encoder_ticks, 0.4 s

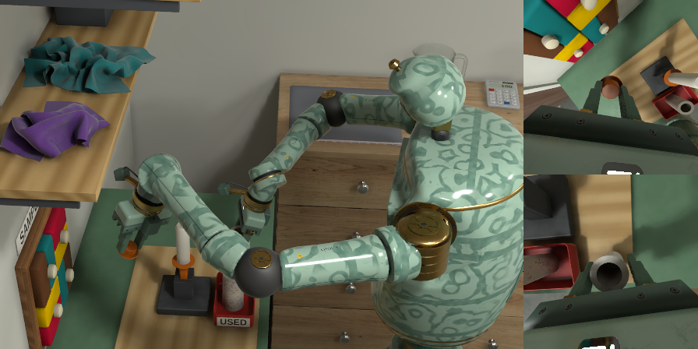R joints 77 28 -94 100 -149 83 33, 499 -76 76, 31 11 -95, 35 -94 1, 57. L joints 93 34 -73 72 -144 107 142, 645 246 295, 35 1 -94, -59 -77 -23, 30. Torso joints 365. Base. Camera 64 1539 1481, 19 -79 -58, -97 -25 3
2921,2366,984,3182,350,2997,2428,57,3108,2430,1221,2869,411,3264,3668,30,365,0,0,2048

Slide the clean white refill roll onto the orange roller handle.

2913,2362,983,3167,349,2985,2426,54,3108,2430,1222,2869,411,3264,3668,1,365,0,0,2048
